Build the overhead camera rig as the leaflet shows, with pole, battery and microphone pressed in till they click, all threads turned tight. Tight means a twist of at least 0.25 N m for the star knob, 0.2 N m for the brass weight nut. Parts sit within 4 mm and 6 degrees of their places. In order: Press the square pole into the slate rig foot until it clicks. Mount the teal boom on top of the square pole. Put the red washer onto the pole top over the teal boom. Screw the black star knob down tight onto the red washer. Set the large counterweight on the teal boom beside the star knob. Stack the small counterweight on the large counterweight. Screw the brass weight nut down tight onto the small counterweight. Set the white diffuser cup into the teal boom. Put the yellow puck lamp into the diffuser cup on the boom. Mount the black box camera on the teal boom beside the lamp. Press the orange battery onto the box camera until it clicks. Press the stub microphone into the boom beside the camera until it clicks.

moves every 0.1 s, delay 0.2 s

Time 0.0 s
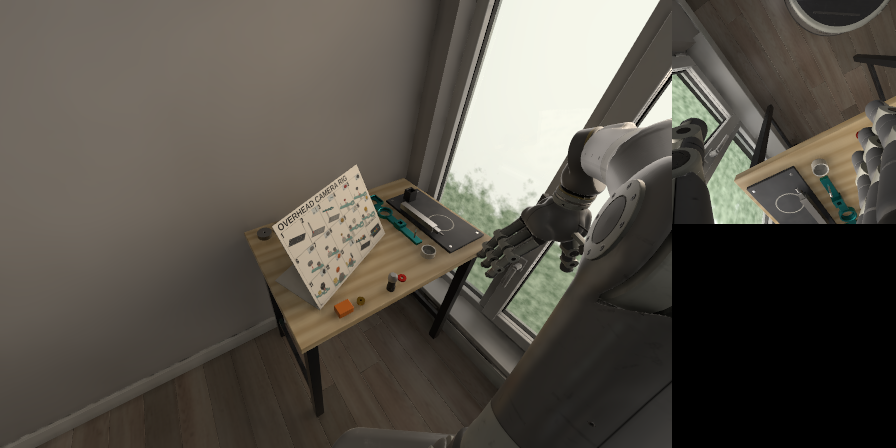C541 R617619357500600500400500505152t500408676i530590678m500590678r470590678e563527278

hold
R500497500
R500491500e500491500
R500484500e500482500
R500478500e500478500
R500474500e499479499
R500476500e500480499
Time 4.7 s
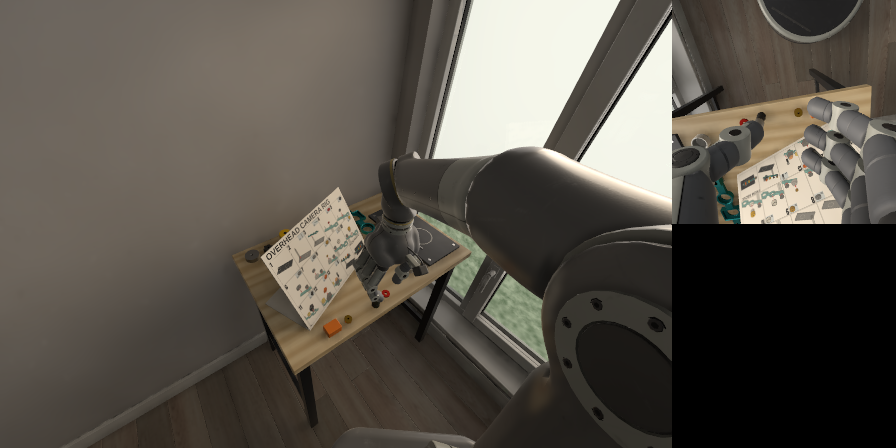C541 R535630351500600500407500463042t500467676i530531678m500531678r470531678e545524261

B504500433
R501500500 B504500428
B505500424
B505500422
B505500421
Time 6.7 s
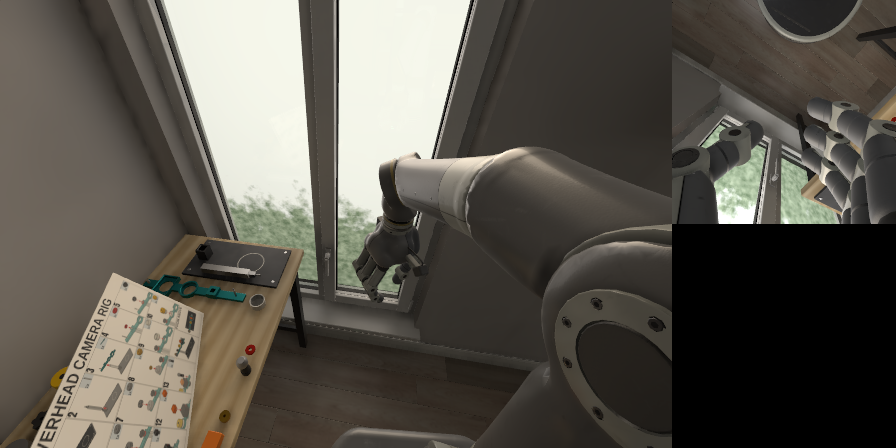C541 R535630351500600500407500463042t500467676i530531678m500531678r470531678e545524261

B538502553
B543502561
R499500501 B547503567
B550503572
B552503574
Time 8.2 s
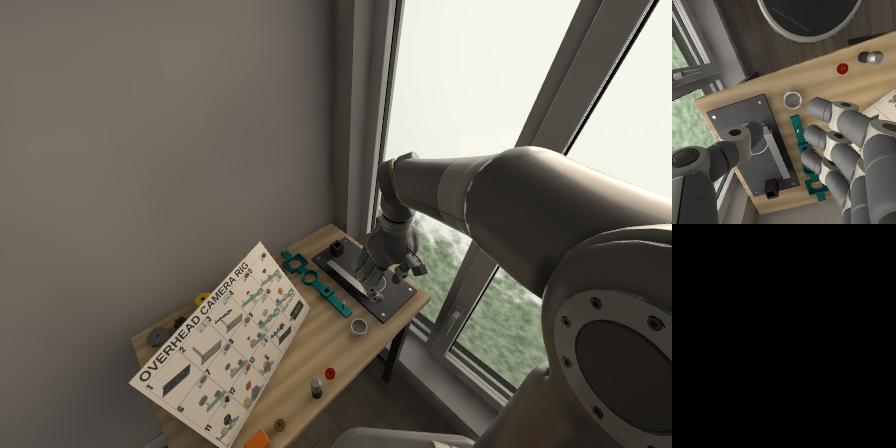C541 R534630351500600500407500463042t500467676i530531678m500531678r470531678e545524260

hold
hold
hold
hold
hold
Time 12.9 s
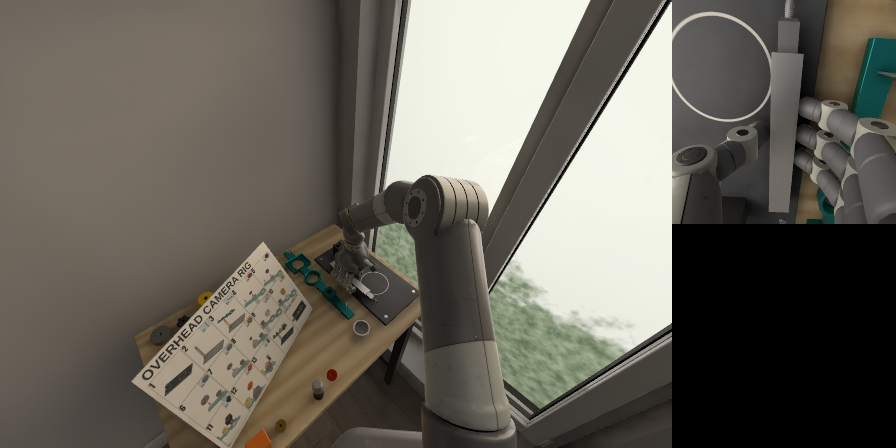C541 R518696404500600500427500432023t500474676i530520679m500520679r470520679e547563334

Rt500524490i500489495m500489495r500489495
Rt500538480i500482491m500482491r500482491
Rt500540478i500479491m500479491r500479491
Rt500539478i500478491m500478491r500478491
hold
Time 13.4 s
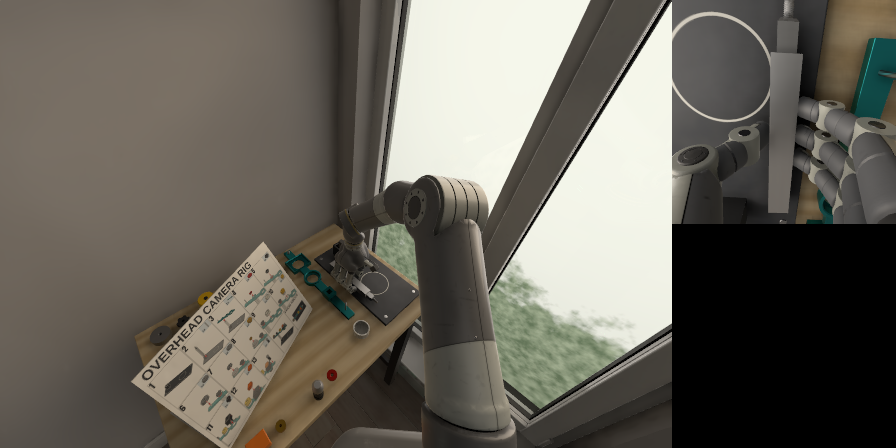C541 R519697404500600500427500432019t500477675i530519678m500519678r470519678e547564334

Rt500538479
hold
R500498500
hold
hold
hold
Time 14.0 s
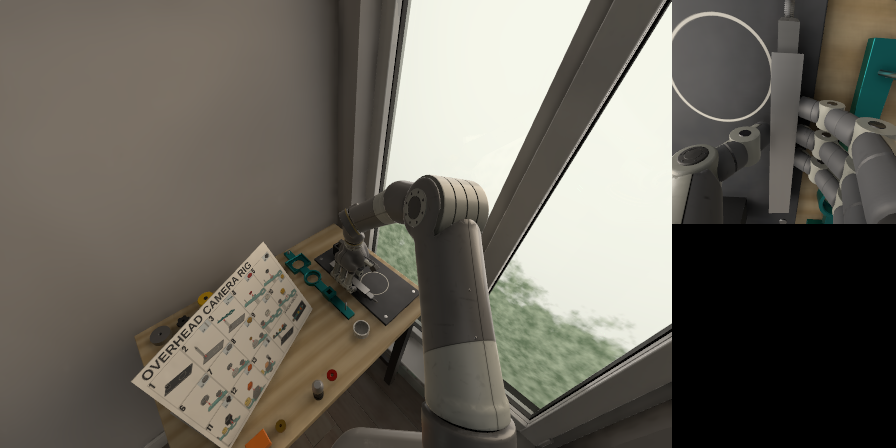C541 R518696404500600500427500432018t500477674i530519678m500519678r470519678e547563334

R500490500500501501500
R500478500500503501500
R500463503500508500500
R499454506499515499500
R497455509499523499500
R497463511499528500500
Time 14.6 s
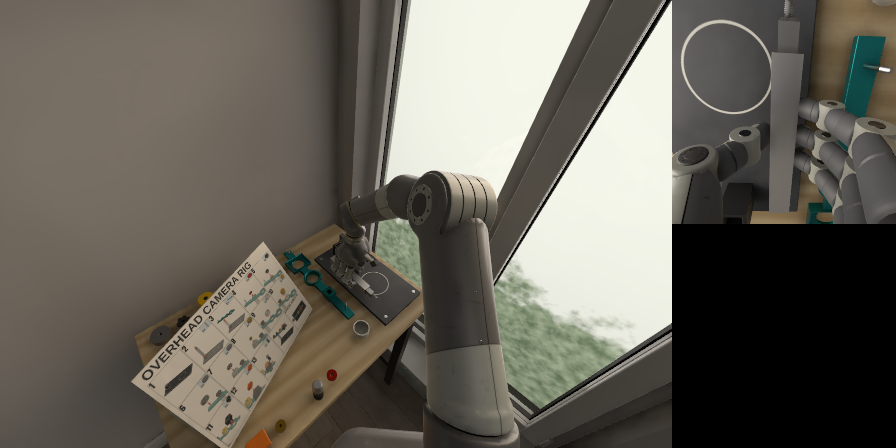C541 R518685405500600500421500439018t500477674i530519678m500519678r470519678e547557329

R497470512498530500500
R497475513497530499500
R496478513497530499500
R497481512496529500500
R498483512495529501500
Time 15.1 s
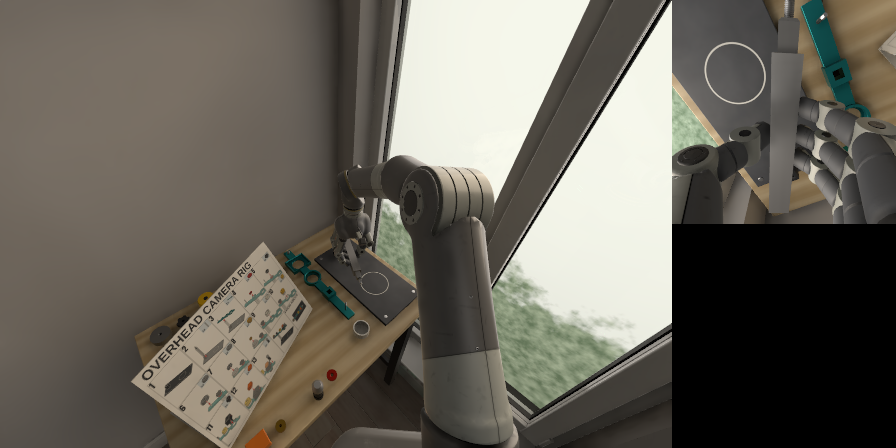C541 R517667411500600497401500489018t500477674i530519678m500519678r470519678e541556328

R498485512493529501500
R498486512492528502500
R498487512492528504500
R499488512491528506500
R500490511490527508500
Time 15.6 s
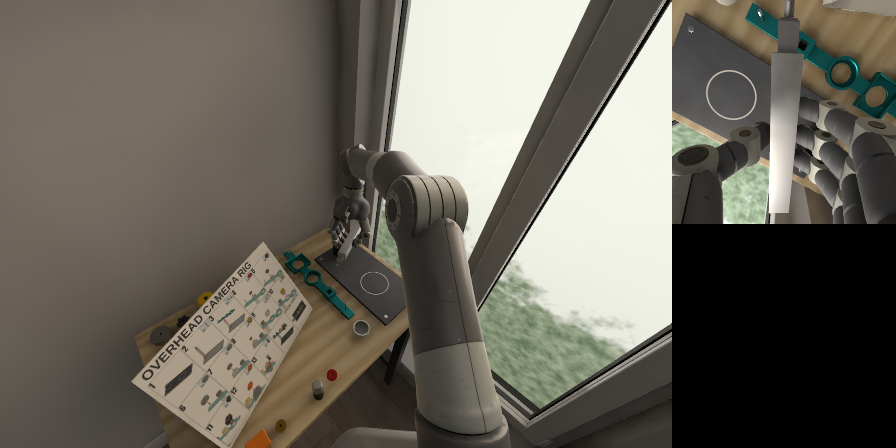C541 R515659417495599487408500539018t500477674i530519678m500519678r470519678e539563333

R500491511490526509500
R499491510491526511500
R500492510492526513500
R500493509492525514500
R501494509493524516500
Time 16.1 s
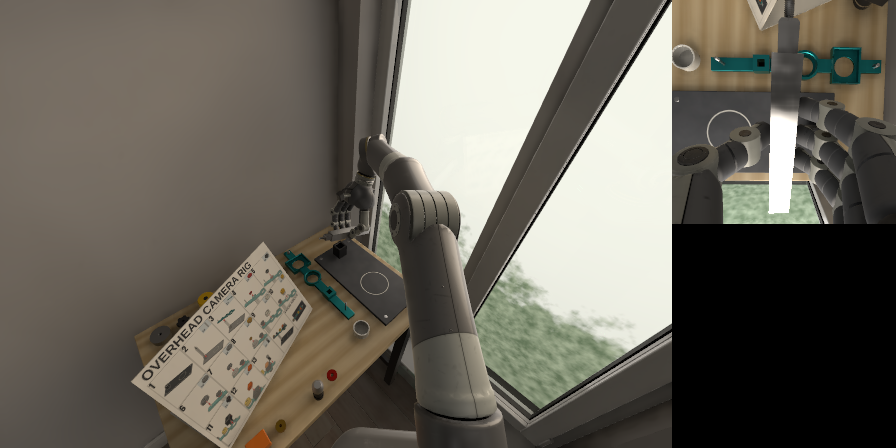C541 R514652423467592478444500583018t500477674i530519678m500519678r470519678e546576342

R500495508495524517500
R501495508497524518500
R500495507498524519500
R500496507500524519500
R500498506501523519500e521480483
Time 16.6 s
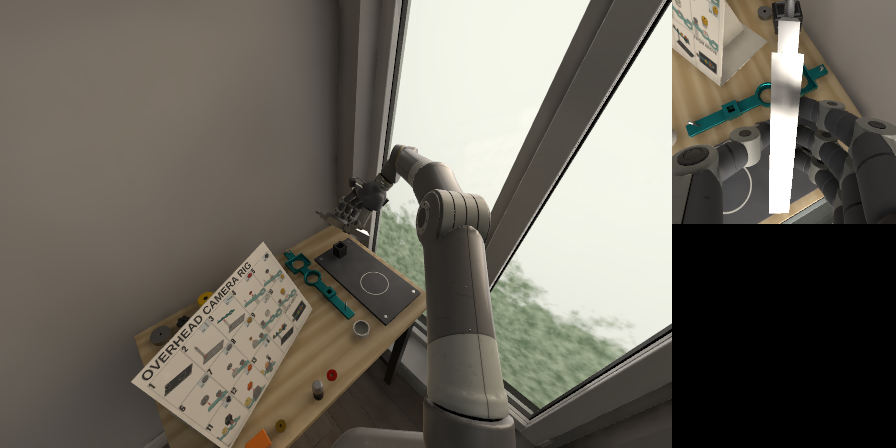C541 R513649429433574491487500599018t500477674i530519678m500519678r470519678e559572339

R499499505503523520500
R498500506505523520500
R499501505507523519500
R498503504508522518500
R497505503508521516500e530504491
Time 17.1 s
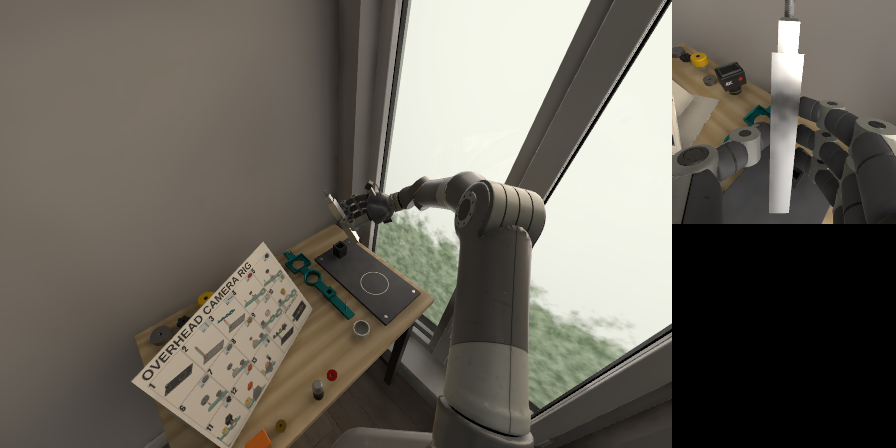C541 R511648434414543528531500595018t500477674i530519678m500519678r470519678e572564330

R497506503509520514500e529511495
R497511503510520513500e525520502
R495518503511520513500e521530510
R496523503509516510500e515534514
R498525501506510505500e508530513
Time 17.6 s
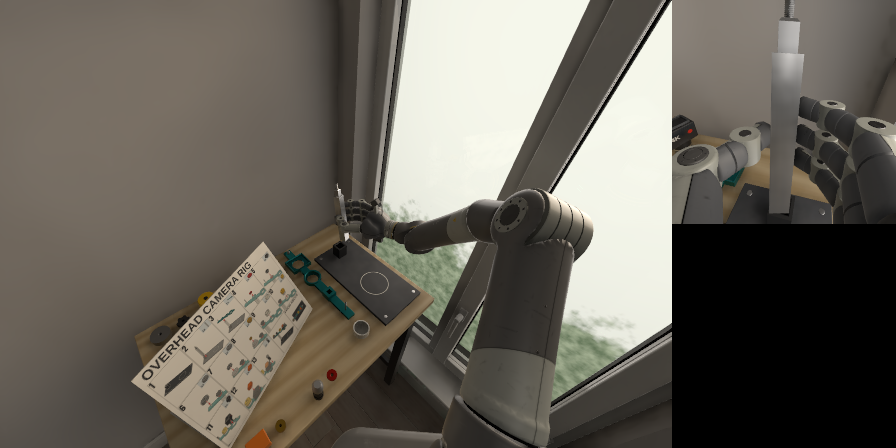C541 R510651438424511564565500576018t500477674i530519678m500519678r470519678e586573331

R498518499503505502500e503520509
R498509498e502510504
hold
hold
hold
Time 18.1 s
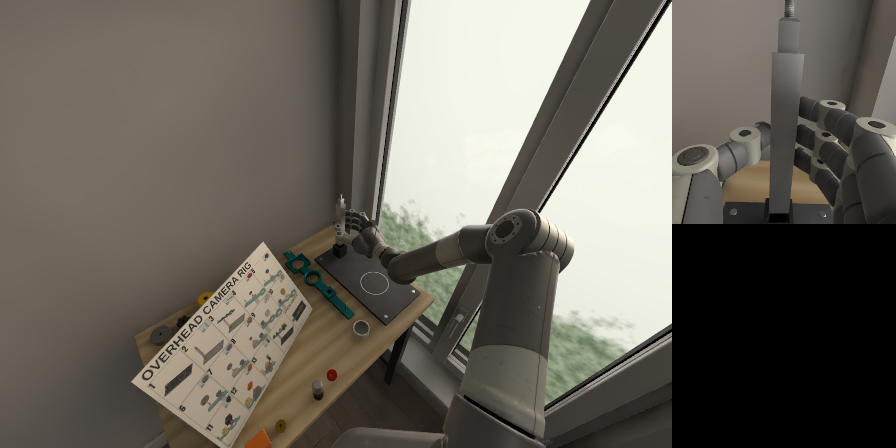C541 R510659438433500575575500567018t500477674i530519678m500519678r470519678e589582334

hold
hold
R499501500500502499500
R499503501500504499500
R499504500
R500505500t500537480i500477490m500477490r500477490
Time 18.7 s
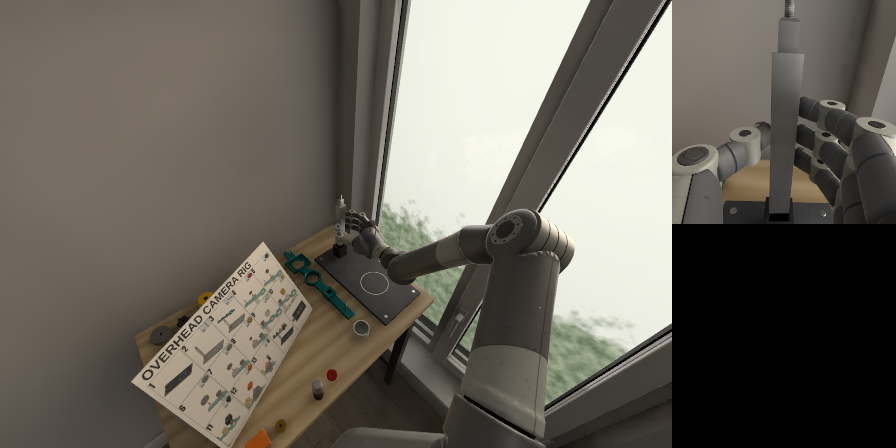C541 R509660438435500576576500565018t500477674i530519678m500519678r470519678e588582335

R500505500
R500505500
R500505500
R500505500
R500505500
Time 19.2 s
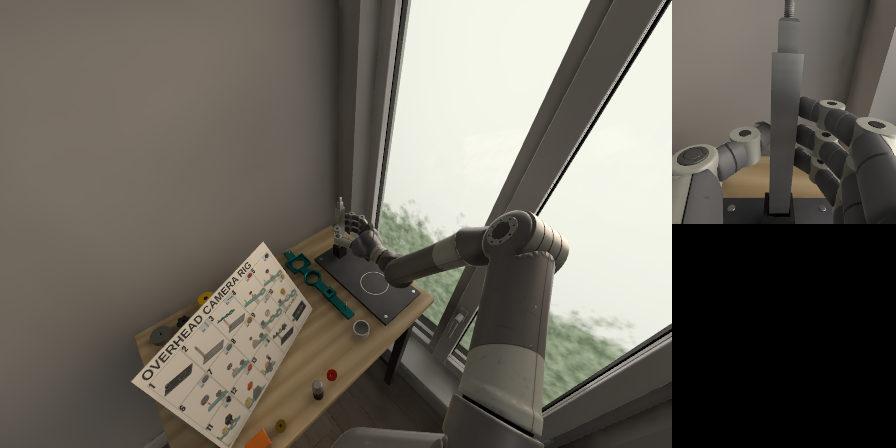C541 R509663439436500577577499564018t500477674i530519678m500519678r470519678e588584336

R500505499
R500505499
R500505500
R500505500
R500505500
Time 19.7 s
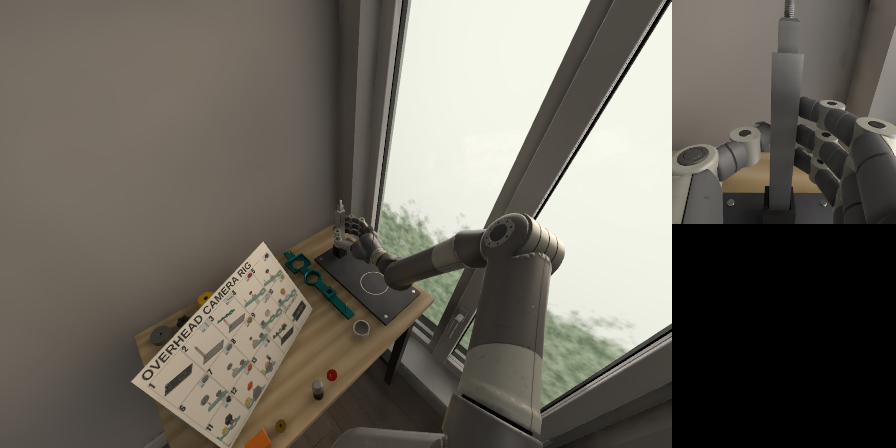C541 R509666438436500577577500564018t500477674i530519678m500519678r470519678e588587337

R500504500
R500505500
R500505500
R500505500
R500504500
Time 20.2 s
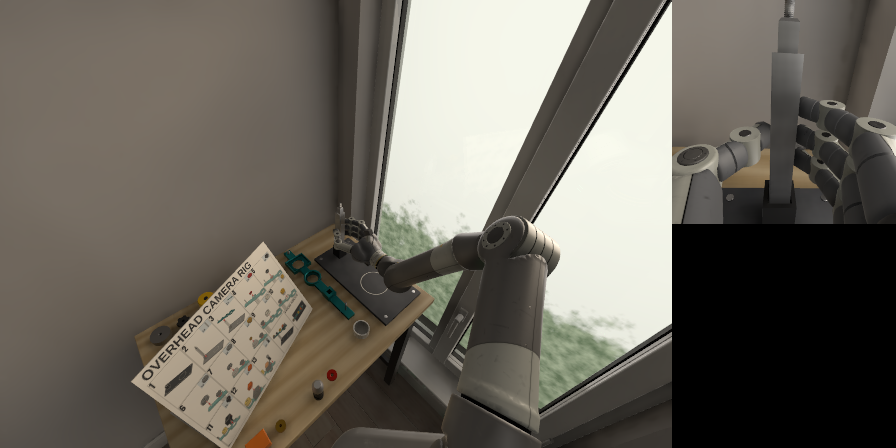C541 R509669439436501577577500564018t500477674i530519678m500519678r470519678e588590338

R500505499
R500505499
R500505500
R500505500
R500505500
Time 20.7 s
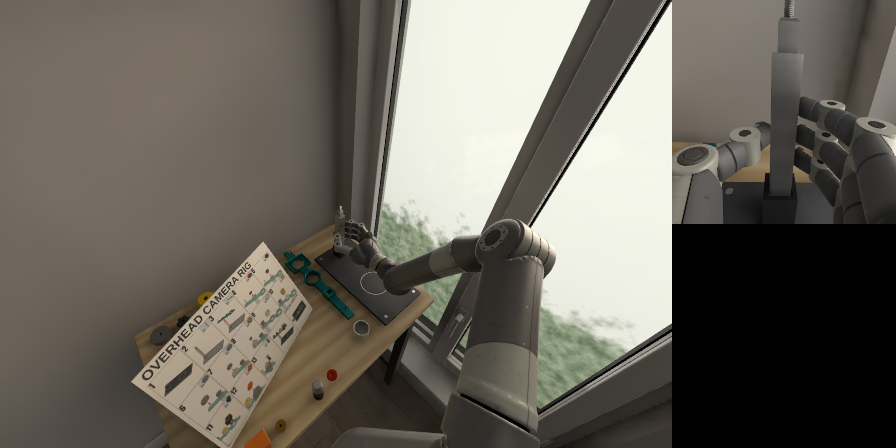C541 R509672438436500577577499564018t500477674i530519678m500519678r470519678e588592339

R500505500
R500505500
R500505500
R500506500
R500508500
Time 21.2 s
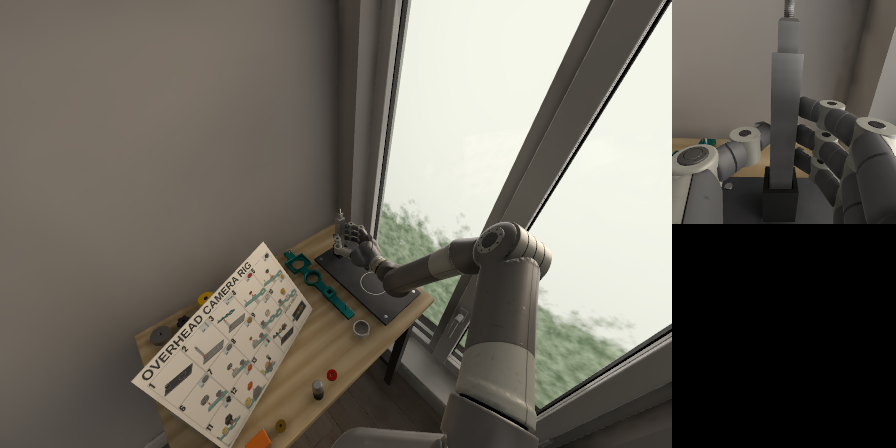C541 R509675439436500577577499564018t500477674i530519678m500519678r470519678e588594340

R500511500
R500513499
R500514499
R500517500
R500518500
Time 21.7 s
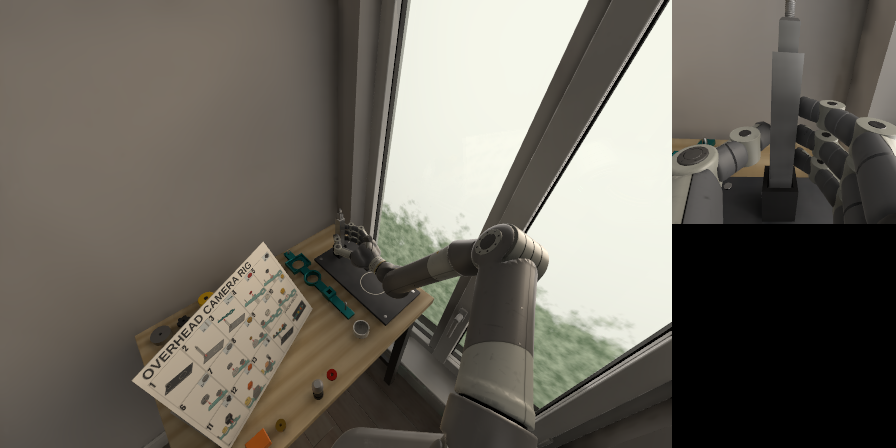C541 R509675439436499577577500564018t500477674i530519678m500519678r470519678e588596341

R500501501499500499500
hold
hold
hold
hold
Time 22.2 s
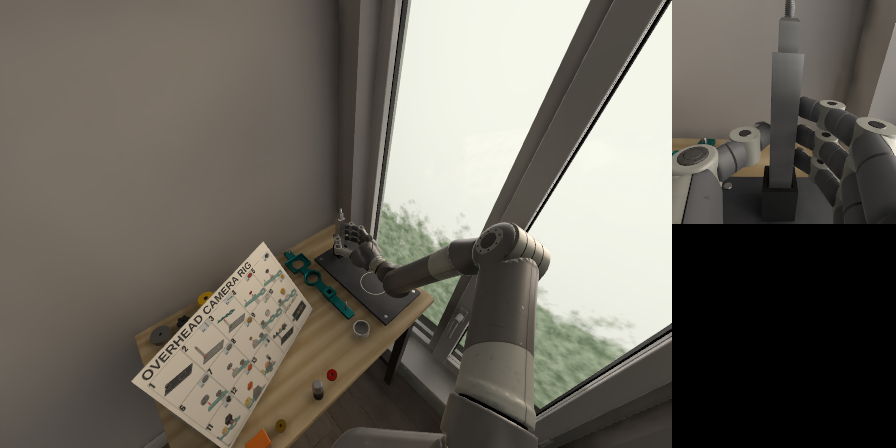C541 R510675439436500577577499564018t500477674i530519678m500519678r470518677e588595340

hold
R500500500
hold
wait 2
R500501500t500526489i500485495m500485495r500485495
R500502500499500500500t500506498i500496499m500496499r500496499
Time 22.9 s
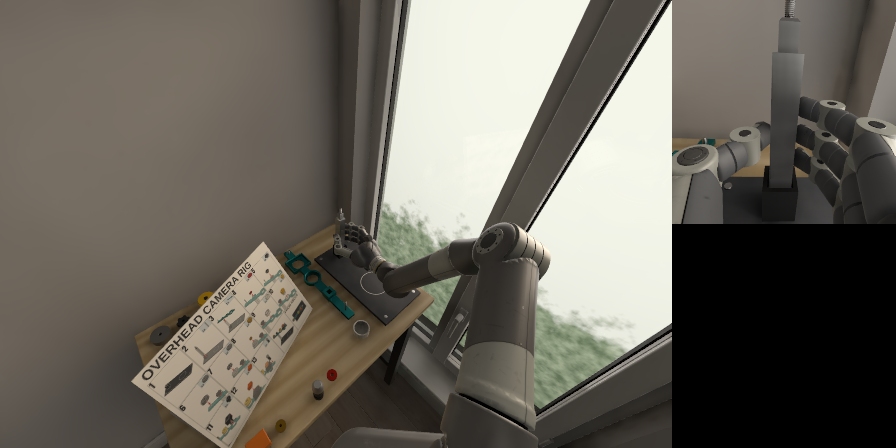C541 R510675439436500577577500564018t500477674i530519678m500519678r470519678e588594340

Rt500499500i500501500m500501500r500501500
Rt500498500i500502500m500502500r500502500
Rt500497500i500503500m500503500r500503500
R500501499t500495500i500507500m500507500r500507500
R505496493499500499500t500484501i500516500m500516500r500516500
R512490486498500498500t500477501i500523500m500523500r500523500
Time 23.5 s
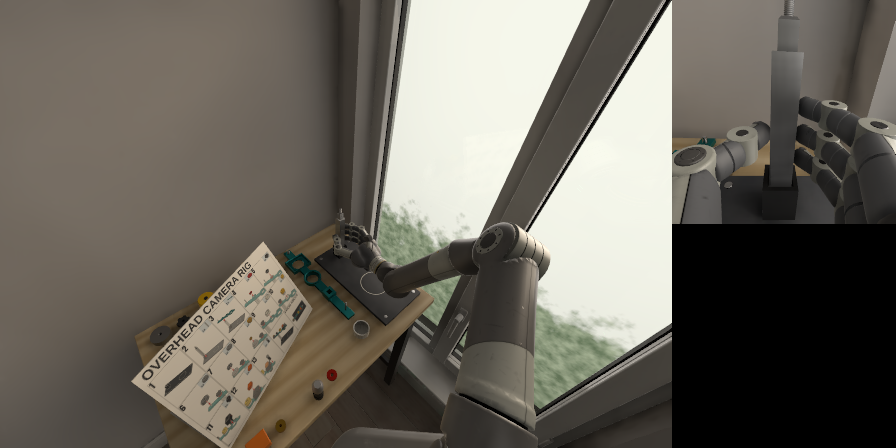C541 R510675439436500577577500564025t500474675i530522678m500522678r470522678e588594340

R517483479494500495500i500521500m500521500r500520500e511463479
R519480474489500491500r500513500e505446471
R517481476485500488500e490437469
R512486481482499486500e477438469
R507489485481499485500e473446471
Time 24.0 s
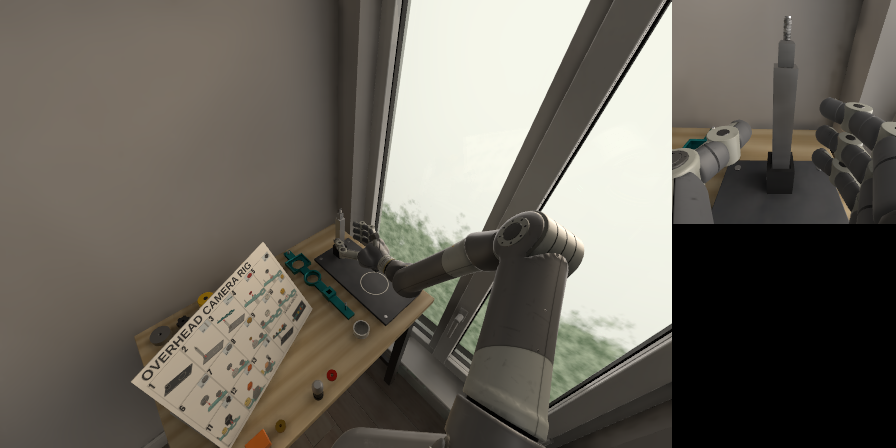C541 R518668429437516576577500563071t500452676i530546678m500546678r470546678e589572328

R504491489483500486500
R502493492486500488500
R500496494486500489500
R499496495487500490500
R499496496490500491500e483486492
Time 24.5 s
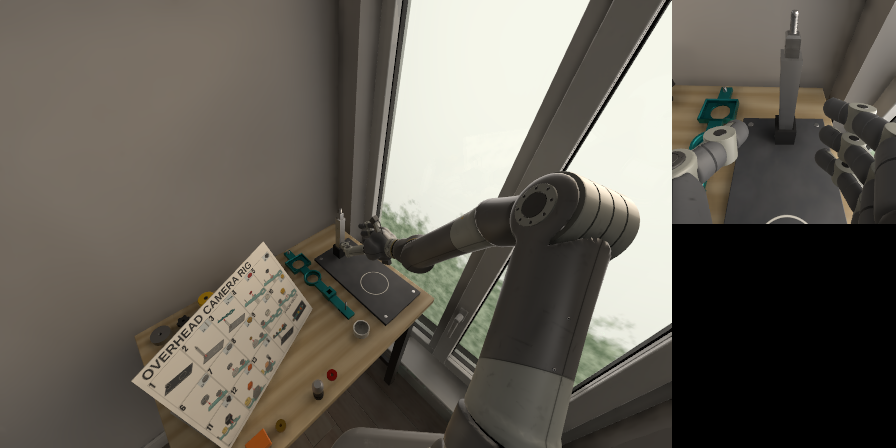C541 R521664421446553565577500564074t500451676i530547678m500547678r470547678e578551316

R499497496491500492500e473486495
R497499496491500493500e464486497
R497498496491500493500
R497498496491500493500
R496498496490500492500
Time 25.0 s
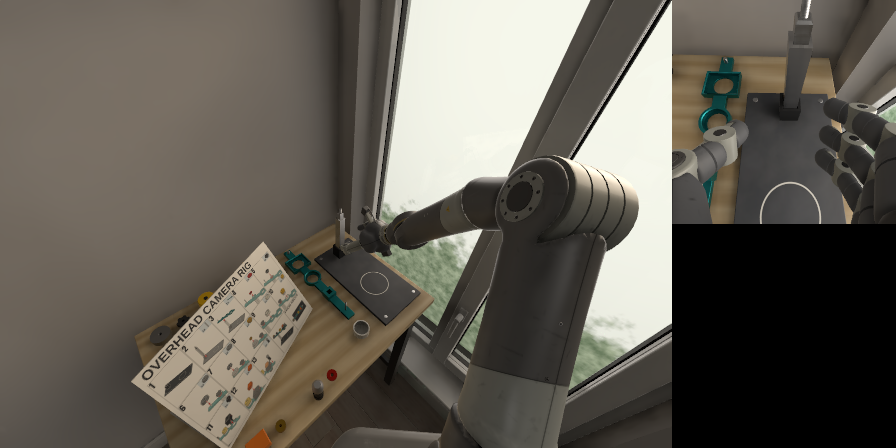C541 R521663419455571554577500564074t500451676i530547678m500548678r470547678e563544313

R494499495489500492500
R493498495490500491500e467498499
R494499495490500491500e474501501
R493500494488500491500e473503503
R487502493486500489500
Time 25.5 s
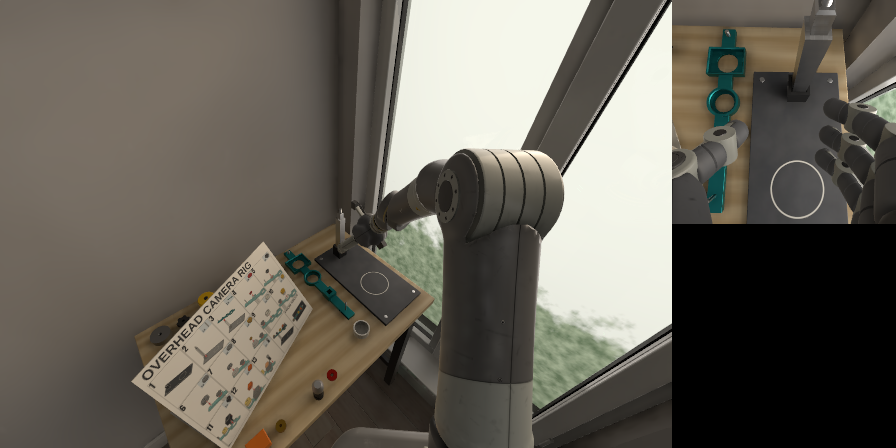C541 R518662416467586540577500564074t500451676i530547678m500548678r470547678e545542312

R482503493484500487500
R475505492483500486500
R462510491482499485500
R451517492483498486500
R446525496489498491500
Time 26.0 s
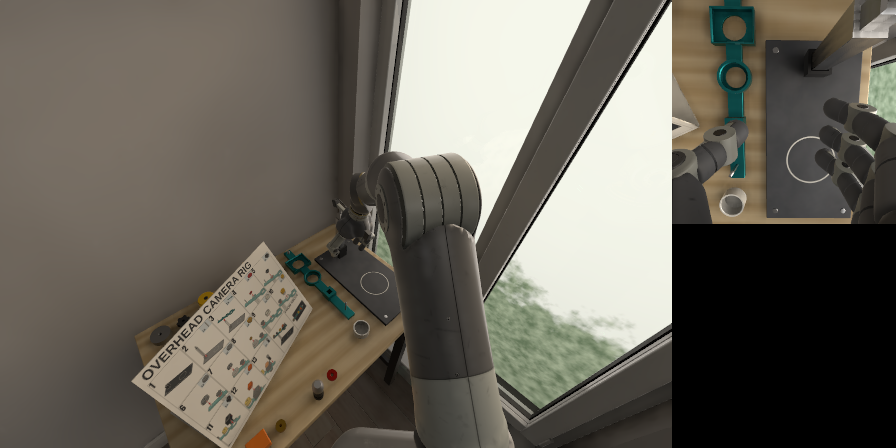C541 R511663412485597517577500564074t500451676i530548678m500548678r470547678e529546315

R450532500495498496500
R461537502
R472538502500499500500
R485533501
R495522500
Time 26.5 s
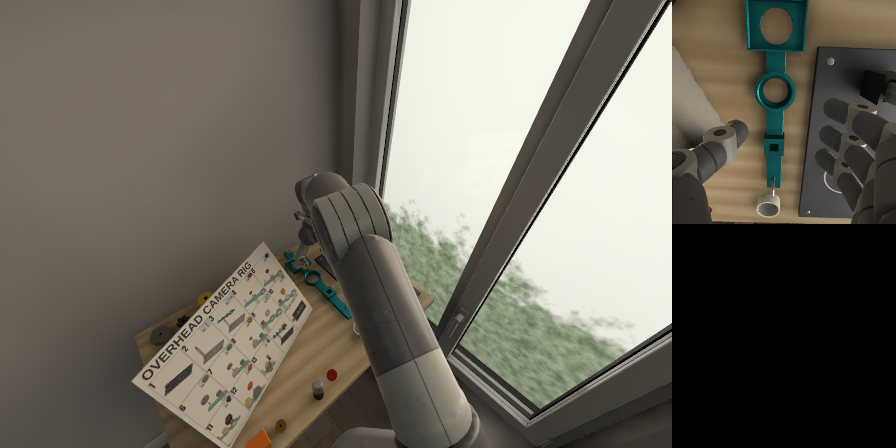C541 R485680410500600500575500566074t500451676i530548678m500548678r470547678e508567326

R499510500
R500502500
hold
hold
R500508500500499500500
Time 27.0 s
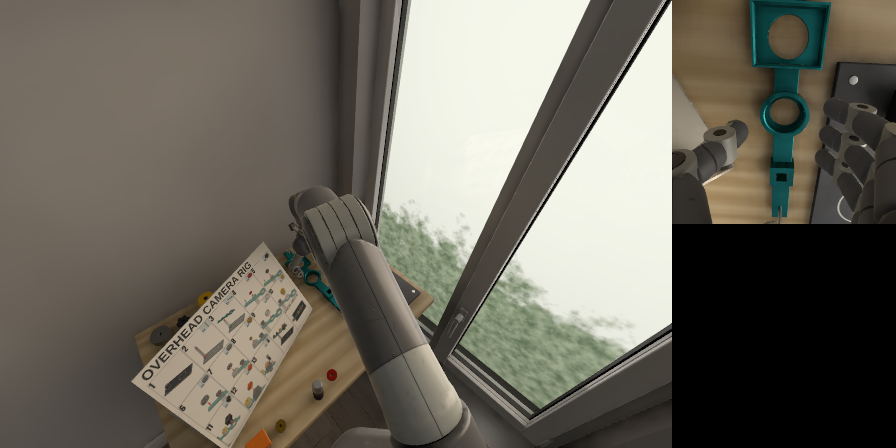C541 R482688410500600500575500566074t500451676i530548678m500548678r470547678e507570328

R500517500
R500522500
R500520500
R501517499
R501512500
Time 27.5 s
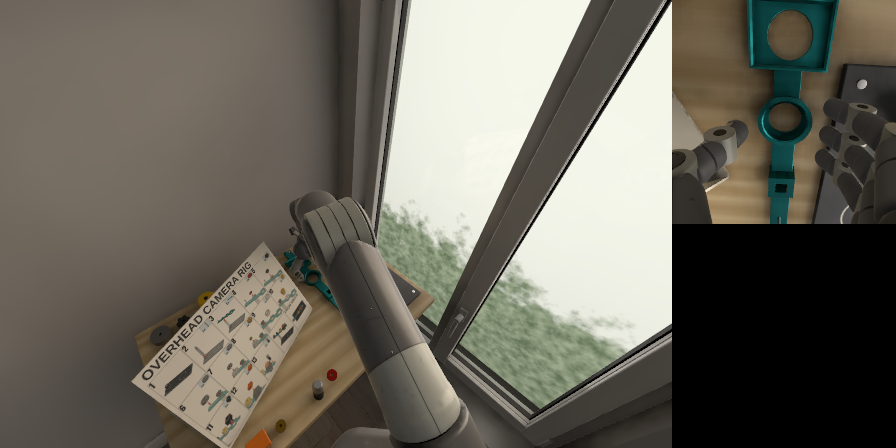C541 R482695410500600500574500567074t500451676i530548678m500548678r470547678e506575330

R500506500
R500502500
hold
hold
Rt500504500i500496500m500496500r500496500
